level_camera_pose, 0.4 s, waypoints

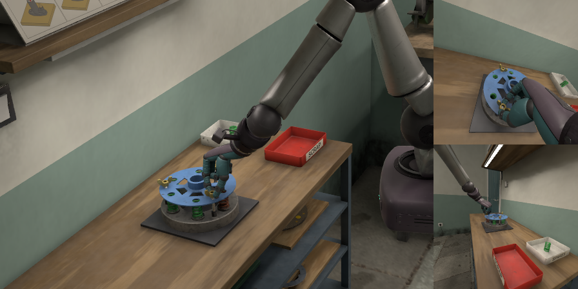R -80 866 1497, -23 95 -18, -63 0 78, 3, tips 15 33 124, 16 58 125, 6 44 69, -9 40 61, -21 40 55. Camera 1815, -4 44 89, 100 8 0
R480716624477595482437500578003t500500500i500500500m500500500r500500500l500500500

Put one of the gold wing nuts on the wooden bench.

R482710628476596483440500580000t501512496i502488496m500500496r500500497l500500497
